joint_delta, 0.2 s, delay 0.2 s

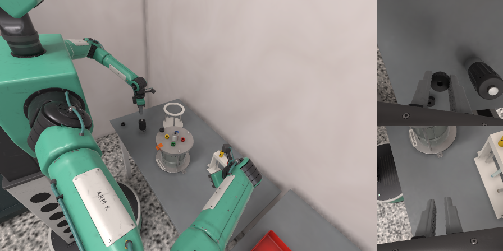R joints 55 83 -66 103 -67 69 -74, 489 -435 274, 4 50 -86, 100 -8 0, 13. L joints 62 56 -93 115 -117 73 49, 459 268 114, 0 1 -100, -24 -97 0, 25. Torso joints 735. Base. Camera 132 -666 895, 47 57 -67, 83 -54 12

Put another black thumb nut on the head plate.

R500501500501500500500500 L532387530473531574734488 B500500500
